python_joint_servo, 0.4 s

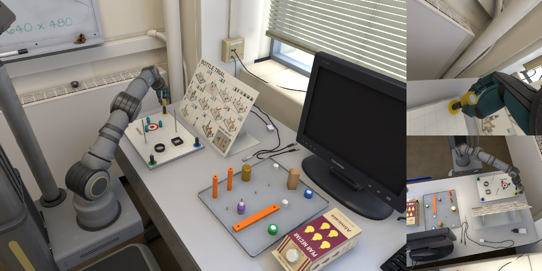R joints -24 50 36 57 -42 45 26, 523 425 820, 0 0 -100, 81 59 0, 24, tips 13 19 105, 20 56 106, 5 56 105. Torso joints 365. Base. Camera 16 -747 1541, 43 68 -60, 84 -54 -1
arm.servo_j([-0.426, 0.878, 0.624, 0.992, -0.740, 0.793, 0.446])
arm.gripper.move(0.024)
arm.move_thumb(0.013, 0.019, 0.105)
arm.move_index(0.020, 0.056, 0.106)
arm.move_middle(0.005, 0.056, 0.105)
torso.move(0.365)
base.move(0.000, 0.000, 0.000)

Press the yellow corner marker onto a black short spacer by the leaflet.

arm.gripper.move(0.009)
arm.move_thumb(0.014, 0.023, 0.105)
arm.move_index(0.020, 0.053, 0.105)
arm.move_middle(0.005, 0.055, 0.106)
